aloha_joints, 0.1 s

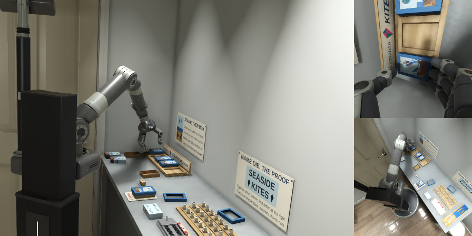R joints 20 49 28 81 -67 57 -117, 773 -102 81, 25 -28 -93, -62 69 -37, 75, tips 0 -50 176, 30 48 178, 0 48 178, -30 48 178. Torso joints 773. Base. Camera -1189 -888 658, 94 30 -18, 32 -94 7
[0.355, 0.859, 0.496, 1.408, -1.167, 0.998, -2.044, 0.49, 0.000, -0.050, 0.176, 0.030, 0.048, 0.178, 0.000, 0.048, 0.178, -0.030, 0.048, 0.178, 0.773, 0.000, 0.000, 0.000]

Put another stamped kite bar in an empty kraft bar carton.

[0.356, 0.846, 0.502, 1.415, -1.160, 1.006, -2.050, 0.49, 0.000, -0.050, 0.176, 0.030, 0.049, 0.178, 0.000, 0.048, 0.178, -0.030, 0.048, 0.178, 0.773, 0.000, 0.000, 0.000]
